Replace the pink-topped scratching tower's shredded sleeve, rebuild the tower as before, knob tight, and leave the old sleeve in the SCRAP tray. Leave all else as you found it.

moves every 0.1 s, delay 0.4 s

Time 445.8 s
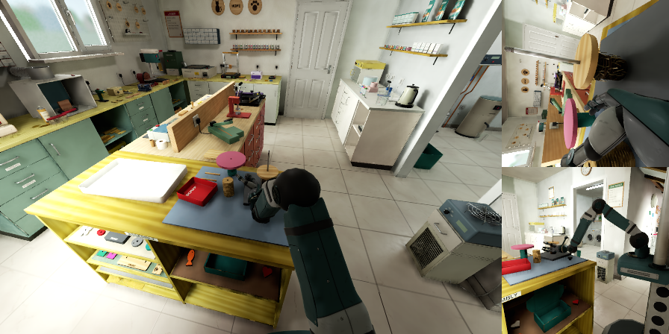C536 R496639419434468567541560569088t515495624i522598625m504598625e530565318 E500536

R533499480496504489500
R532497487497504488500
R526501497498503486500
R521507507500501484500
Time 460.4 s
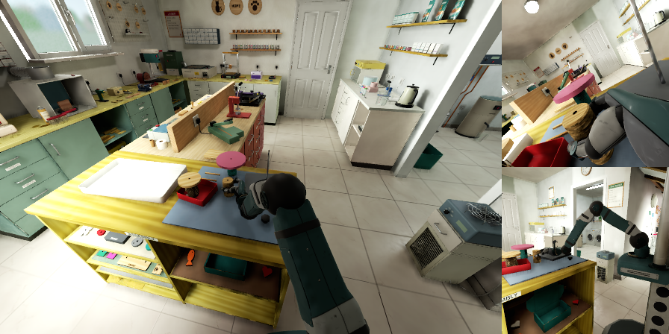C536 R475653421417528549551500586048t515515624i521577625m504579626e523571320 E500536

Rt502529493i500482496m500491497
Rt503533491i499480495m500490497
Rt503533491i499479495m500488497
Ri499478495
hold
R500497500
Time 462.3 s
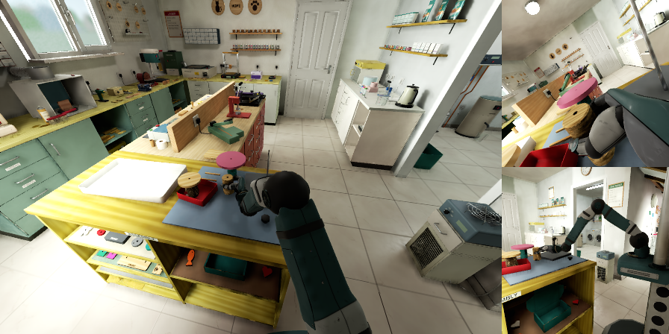C536 R475648421417528549551500586042t515517624i521574625m504576625e524568318 E500536

R524458504500504500500
R526455504500504500500
R526455504500504500500
R526454504500504500500
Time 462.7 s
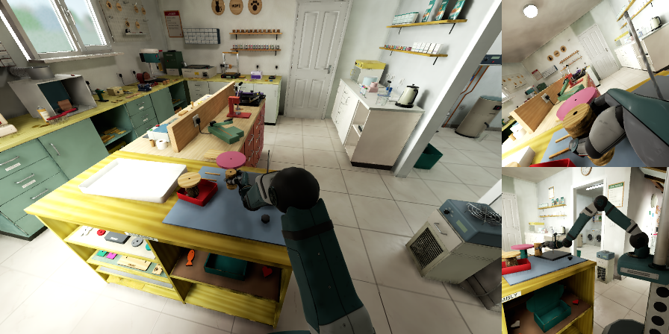C536 R481638422419527552554500584042t515517624i521574625m504576625e527563315 E500536

R526455504500504500500
R527455505500504500500
R527455505500504500500
R528456505501505500500
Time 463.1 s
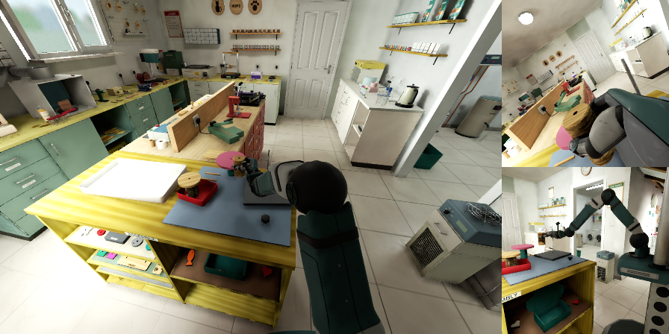C536 R492619424422527557559500581042t515517624i521574625m504576625e534553306 E500536

R530458505501505500500
R533465506500506500500
R535471506500506500500
R534482506500506500500
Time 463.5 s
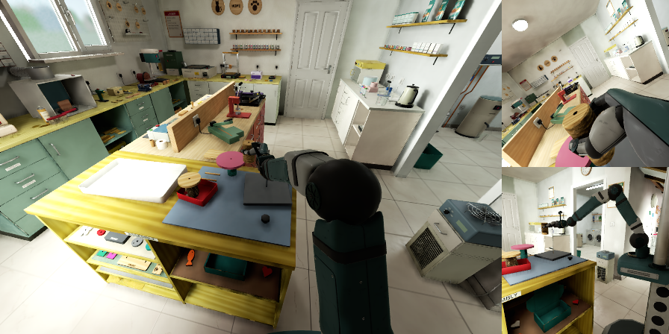C536 R503600426426527561564500577042t515517624i521574625m504576625e539546297 E500536

R531494506500505500500
R521503504500504500500
R513508502
R506509501
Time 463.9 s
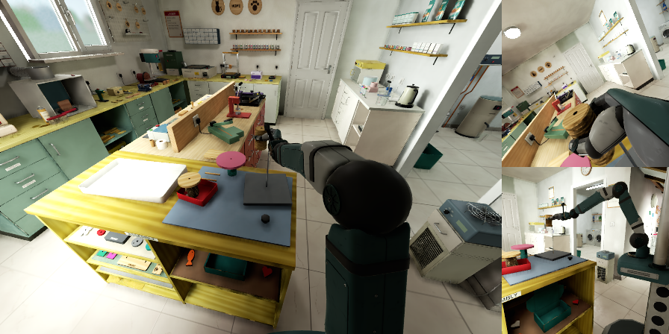C536 R517585429431527567570500571042t515517624i521574625m504576625e544543291 E500536

R502508501
R501505500
hold
hold
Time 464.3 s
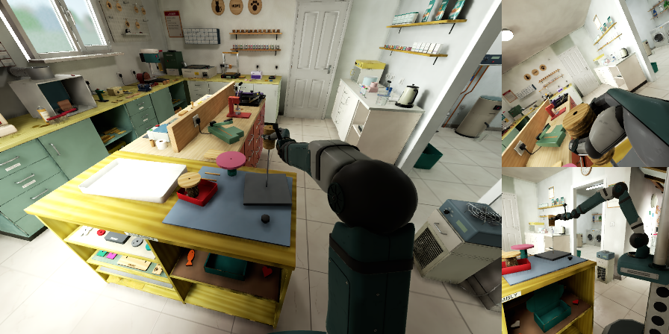C536 R525587430434527570573500568042t515517624i521574625m504576625e546543291 E500536

hold
hold
R500502500
R500505501
R500506501
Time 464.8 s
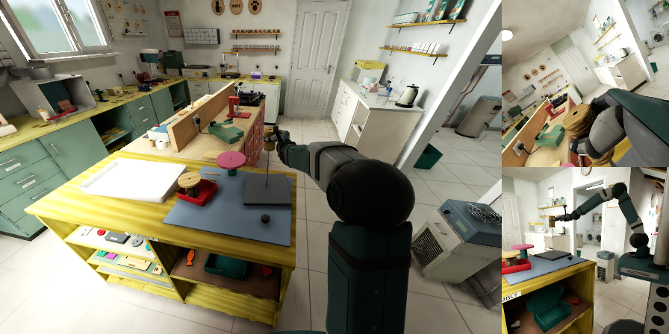C536 R525589430435527571573500568042t515517624i521574625m504576625e546543292 E500536

R500506500
R500507500
R500507500
R500506500
R500505500
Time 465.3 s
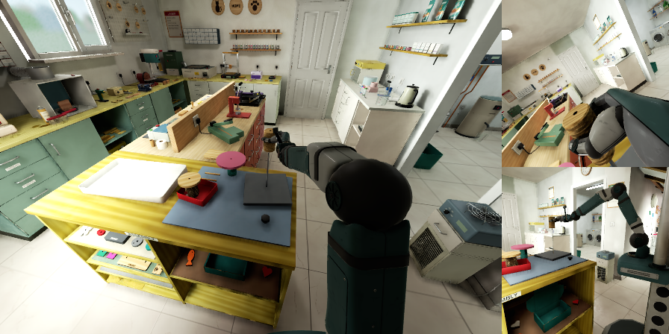C536 R525591430434527570573500568042t515517624i521574625m504576625e546543293 E500536

R500504500
R500503500
R500502499
hold
